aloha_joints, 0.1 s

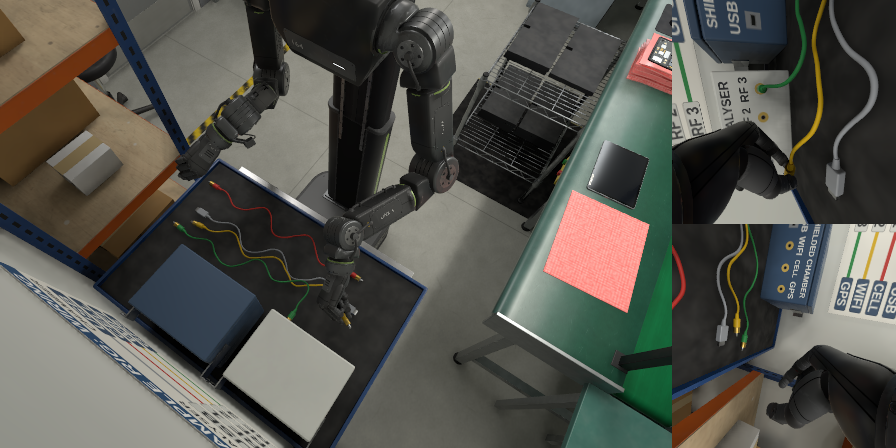R joints -1 -1 -27 124 -45 -76 -27, 471 -159 135, 35 -74 -57, 91 42 0, 13, tips 13 22 105, 13 57 106, 5 37 63, -8 34 56, -18 33 50. L joints 5 27 -14 104 -16 -63 -8, 530 353 44, 20 71 -67, -96 28 1, 2, tips 10 -28 105, 13 -47 106, 6 -37 53, -8 -34 49, -18 -33 44. Torso joints 916. Base. Camera 718 435 958, -37 -23 -90, -57 82 3
[0.092, 0.463, -0.237, 1.811, -0.280, -1.103, -0.143, 0.02, 0.010, -0.028, 0.105, 0.013, -0.047, 0.106, 0.006, -0.037, 0.053, -0.008, -0.034, 0.049, -0.018, -0.033, 0.044, -0.010, -0.015, -0.475, 2.161, -0.783, -1.335, -0.468, 0.16, 0.013, 0.022, 0.105, 0.013, 0.057, 0.106, 0.005, 0.037, 0.063, -0.008, 0.034, 0.056, -0.018, 0.033, 0.050, 0.916, 0.000, 0.000, 0.000]

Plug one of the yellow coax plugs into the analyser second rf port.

[0.054, 0.582, -0.247, 1.869, -0.065, -0.991, -0.255, 0.00, 0.013, -0.049, 0.097, 0.017, -0.026, 0.097, 0.006, -0.037, 0.053, -0.008, -0.035, 0.048, -0.018, -0.034, 0.044, -0.010, -0.015, -0.475, 2.161, -0.783, -1.336, -0.468, 0.16, 0.013, 0.022, 0.105, 0.012, 0.057, 0.105, 0.006, 0.037, 0.063, -0.008, 0.034, 0.056, -0.018, 0.032, 0.050, 0.916, 0.000, 0.000, 0.000]
